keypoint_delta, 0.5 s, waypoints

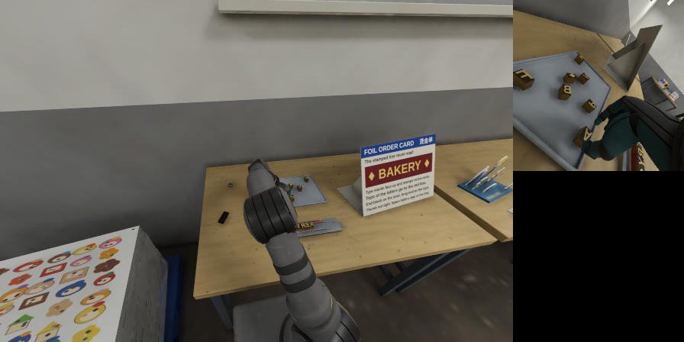R 111 578 513, -1 100 0, 99 1 11, 19, tips 13 17 104, 13 62 105, 5 36 62. Base. Camera 626, 0 63 78, 100 0 0

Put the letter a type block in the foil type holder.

R499520501497501499506500500t500500500i500500500m500500500
